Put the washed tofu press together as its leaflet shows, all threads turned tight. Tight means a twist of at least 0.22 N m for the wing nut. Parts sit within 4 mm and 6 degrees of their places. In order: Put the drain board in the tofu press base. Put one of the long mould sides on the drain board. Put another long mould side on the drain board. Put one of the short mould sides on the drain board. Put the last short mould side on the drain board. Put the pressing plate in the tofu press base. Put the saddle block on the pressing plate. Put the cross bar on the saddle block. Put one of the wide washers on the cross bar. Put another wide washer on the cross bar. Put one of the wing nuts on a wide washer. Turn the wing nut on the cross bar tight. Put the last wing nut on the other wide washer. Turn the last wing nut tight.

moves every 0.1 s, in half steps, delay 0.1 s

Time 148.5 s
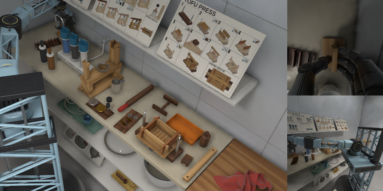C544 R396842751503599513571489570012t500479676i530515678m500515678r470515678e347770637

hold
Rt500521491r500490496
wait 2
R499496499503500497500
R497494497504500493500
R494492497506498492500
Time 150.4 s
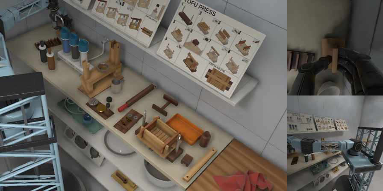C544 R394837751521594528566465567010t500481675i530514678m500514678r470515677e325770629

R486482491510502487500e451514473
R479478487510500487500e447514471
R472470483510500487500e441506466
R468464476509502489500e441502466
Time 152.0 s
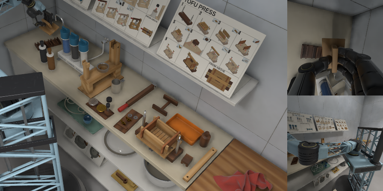C544 R369817730531588535563453563010t500481675i530514678m500514678r470515677e292765605

R499484479499500501500
R498464458499502501500
R498442432497502503500e471466464
R502436419496504501500
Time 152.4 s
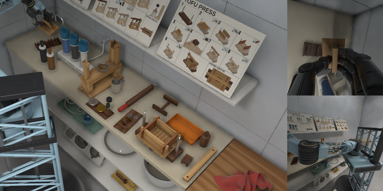C544 R369814727531589534563454563010t500481675i530514678m500514678r470515677e290762603

R506434412496504501500
R511436411496504501500e471456453
R516436408494504503500e476456456
R522440405494504503500e481454457
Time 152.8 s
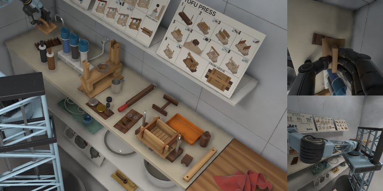C544 R370801710530590532565456562010t500481675i530514678m500514678r470515677e283753594

R528442406494502503500e485454462
R531448408494502503500e488458465
R538456413494504503500e493460470
R545458411e497456472
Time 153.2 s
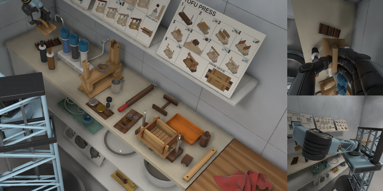C544 R375790691528591529566460563010t500481675i530514678m500514678r470515677e279744585

R553462409494502503500e500458477
R560464407e507454482
R566470407494500503500e510456487
R570474409e517454492
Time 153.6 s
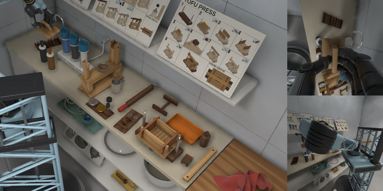C544 R385783673527593527568462563010t500481675i530514678m500514678r470515677e279735580

R574478410496502504500e521454499
R579482412e527456504
R581482414496500501500e532456510
R583486416496500501500e537452512
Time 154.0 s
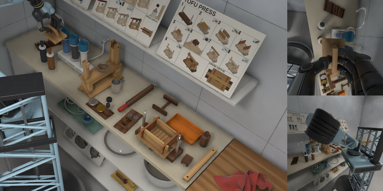C544 R399778655524594525569465563010t500481675i530514678m500514678r470515677e283725579

R583488416496500501500e544448513
R586492416497500503500e549448519
R586492419497498503500e555448522
R588494419496500501500m500489496r500489495e562448523
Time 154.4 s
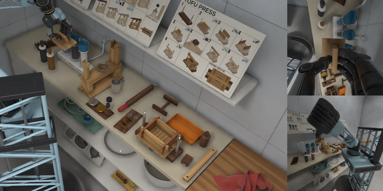C544 R415776638522595524569467565010t500481675i530514678m500514678r470515677e291715581

R588496419496500501500e568448523
R586496419497500503500e573446523
R587496420497498503500e578446522
R587498420e583446519
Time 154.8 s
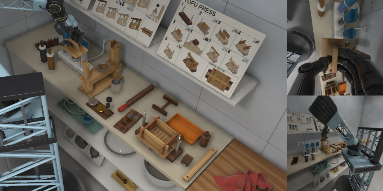C544 R433775622520595523569470566010t500481675i530514678m500514678r470514677e305703585

R586498422496500501500e588448518
R584498423496500501500e590448515
R586500424496500501500e595452511
R583502424497500503500e596454507
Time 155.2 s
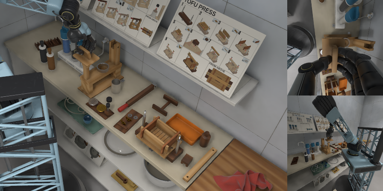C544 R450775606518596521569473567010t500481675i530514678m500514678r470514677e323692588

R583502424497500503500e600454502
R586502424e605456498
R588502424497498500500e608458493
R587504423496498501500e609462488
